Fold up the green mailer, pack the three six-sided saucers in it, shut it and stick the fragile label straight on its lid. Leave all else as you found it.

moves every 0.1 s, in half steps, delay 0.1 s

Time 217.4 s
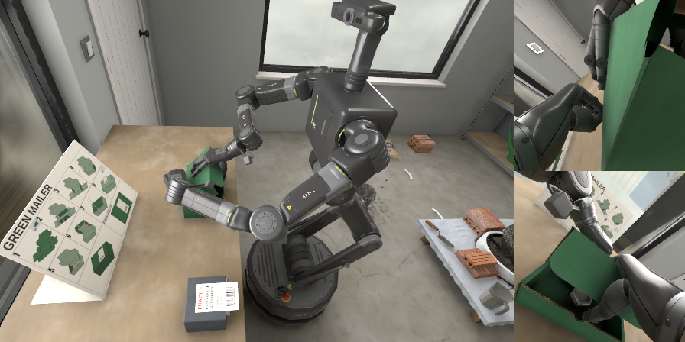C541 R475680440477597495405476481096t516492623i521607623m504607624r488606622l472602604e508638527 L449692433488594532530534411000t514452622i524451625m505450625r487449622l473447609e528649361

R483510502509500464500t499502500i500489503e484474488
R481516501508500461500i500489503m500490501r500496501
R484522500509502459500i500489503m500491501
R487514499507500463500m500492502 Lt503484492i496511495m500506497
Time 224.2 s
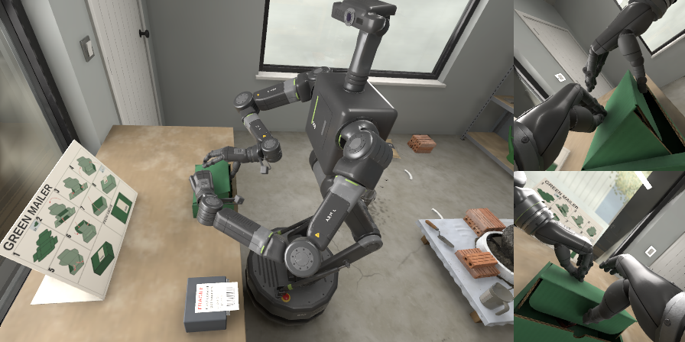C541 R485674441444583499417444498096t514490623i521603625m504604626r487604622l472603603e508643517 L473682431481576562523565427000t513453622i522449626m504450626r487453622l473451609e552661347

R508500502
hold
Rt501504501
Rt502505501
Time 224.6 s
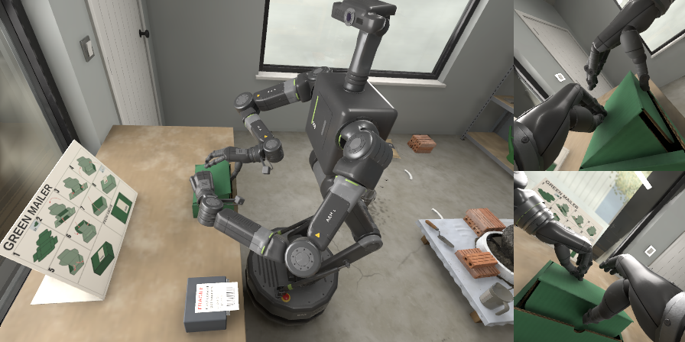C541 R486674441444583499417444498096t514490623i521603625m504604626r487604622l472603603e508644517 L473682431481576562523565427000t513453622i522449626m504449626r487453622l473451609e552662347

hold
Re506508501
Rt502504501e524536507
Re541560512
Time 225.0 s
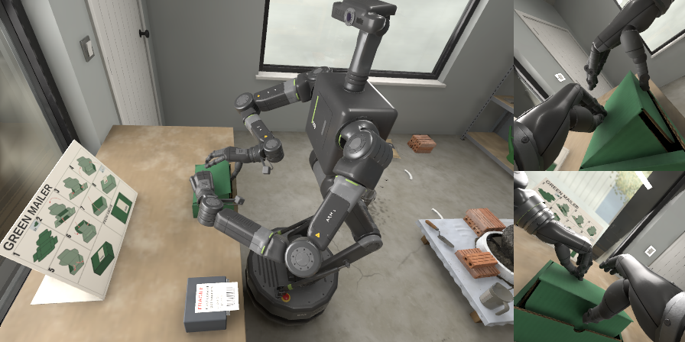C541 R486674441445583499417445498096t514491623i521603625m504604626r487604622l472603603e509644517 L473682431480576562523565427000t513453622i522449626m504449626r487453622l473451609e552662347

Re553570512
Re558568507 L504508505
Rt502504501e563568503
R500498500e565564498
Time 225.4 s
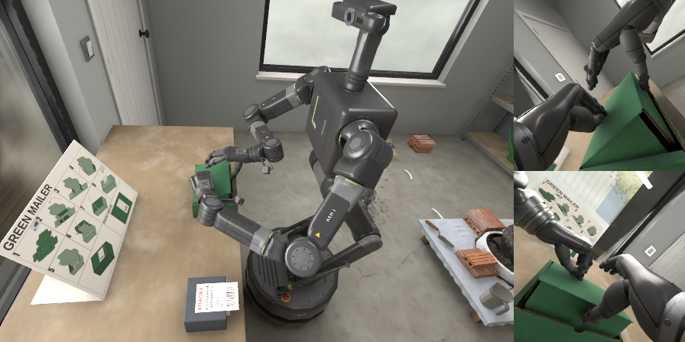C541 R486674441445583499417445498096t515490623i521603625m504604626r487604622l472603603e519657519 L473683431480576562523565427000t513453622i522449626m504449626r487453622l473451609e552662347

Rt502504501e568562493
Re573560488
Re578556484
Rt503505501e581552479
